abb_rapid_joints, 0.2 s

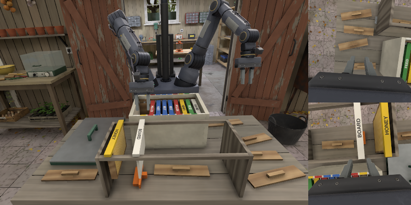R joints -12 36 4 94 -40 42 40, 561 -121 286, 33 0 -94, 0 -100 0, 40. L joints 23 4 -2 106 -15 48 -20, 406 409 341, 26 0 -97, 0 -100 0, 27. Torso joints 558. Base. Camera 1251 -23 639, -90 -6 -43, -4 100 -5
T_ROB_R: MoveAbsJ [-12.3,36.2,3.6,93.6,-39.9,42.4,39.5], vmax, fine, tool0;
T_ROB_R: g_MoveTo 39.7;
T_ROB_L: MoveAbsJ [23.3,4.0,-2.2,106.2,-14.6,47.9,-20.2], vmax, fine, tool0;
T_ROB_L: g_MoveTo 27.3;
Set_torso [558.1];
Set_base [0.0,0.0,0.0];

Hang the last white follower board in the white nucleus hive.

T_ROB_R: MoveAbsJ [-10.0,40.3,4.8,84.8,-38.1,45.1,34.2], vmax, fine, tool0;
Set_base [-0.1,0.1,0.0];
